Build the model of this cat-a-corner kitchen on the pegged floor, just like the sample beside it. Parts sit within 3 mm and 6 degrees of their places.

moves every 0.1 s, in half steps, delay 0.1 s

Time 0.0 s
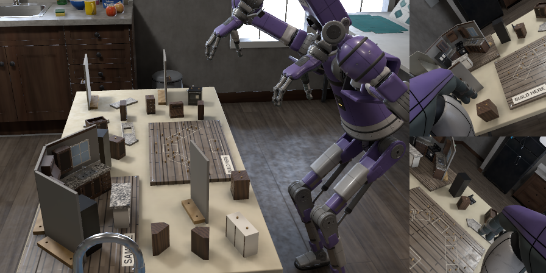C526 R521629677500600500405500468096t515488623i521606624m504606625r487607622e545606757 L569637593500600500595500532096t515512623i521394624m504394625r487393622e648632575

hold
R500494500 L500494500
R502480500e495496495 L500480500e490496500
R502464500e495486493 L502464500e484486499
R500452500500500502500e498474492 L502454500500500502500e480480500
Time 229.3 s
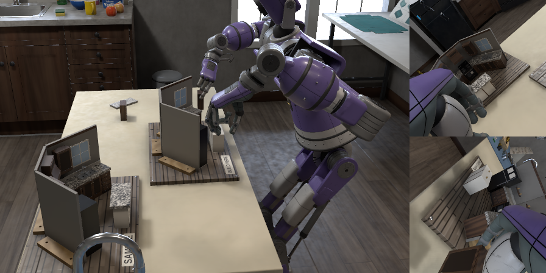C526 R499679712458591499502500400026t515518624i516573625m506545563r490543555e579624774 L515635534500600500600500494021t514471624i524435625m507435626r490460566e603624527

R443402489500520500500
R434402474500522500500
R437408457500524500500
R444416443500524502500
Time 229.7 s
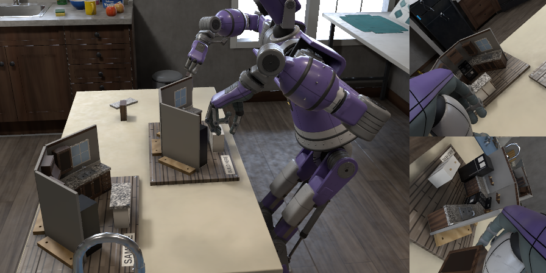C526 R487658709459591505487500401026t515518624i516573625m506545563r490543555e568621775 L515635534500600500600500494021t514471624i524435625m507435626r490460566e603624527

R456426431500524502500
R469434424498524500500
R482436416498522500500e406450467
R492440414500522500500e408436456
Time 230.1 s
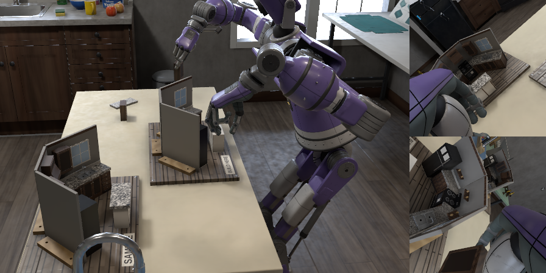C526 R478642694460591513469500405026t515518624i516573625m506545563r490543555e546612772 L515635534500600500600500494021t514471624i524435625m507435626r490460566e603624527

R501440408500524500500
R506442405498526500500
R499450398498526502500 L500500498
R486466395498528500500e415424394
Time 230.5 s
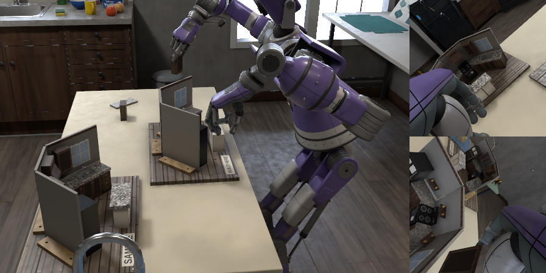C526 R478629674463591520452500412026t515518624i516573625m506545563r490543555e525597760 L515635534500600500600500494021t514471624i524435625m507435626r490460566e603624527

R479508410498526500500e431450403
R479550435500520500500e445484425
R487578466500512500500
R495590487
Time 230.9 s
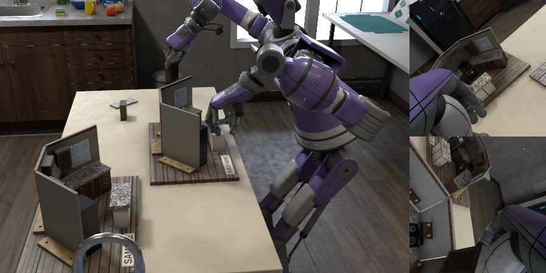C526 R474633656467590527438500422026t515518624i516573625m506545563r490543555e509586740 L515636534500600500600500494021t514471624i524435625m507435626r490460566e603624527

R500592498
R500584502498500500500
R500566502e489530498
R500540500
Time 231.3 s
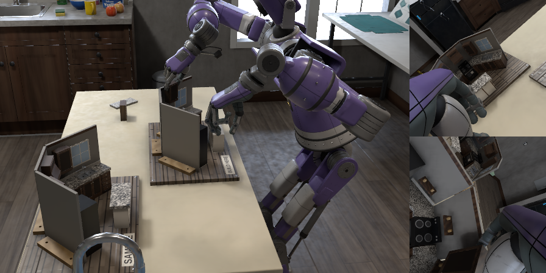C526 R473652656467591526437500423026t515518624i516573625m506545563r490543555e503596737 L515636534500600500600500494021t514471624i524435625m507435626r490460566e603624527

R502518500
R500506500
hold
R500500500
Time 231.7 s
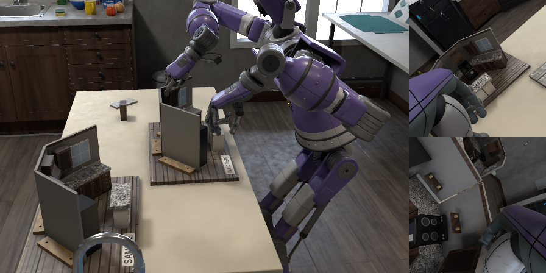C526 R473656656467591526437499422026t515518624i516573625m506545563r490543555e502598737 L515635534500600500600500494021t514471624i524435625m507435626r490460566e603624527

Rt503522495
R499500504
R495502507500502500500
R493504507
R493504507500502502500
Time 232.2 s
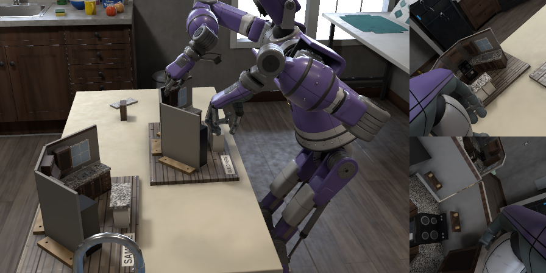C526 R473656656467591526437499423026t516518624i516573625m506545563r490543555e503598737 L515636534500600500600500494021t514471624i524435625m507435626r490460566e603624527

R497504505
R498508500
R500510500
R500510500
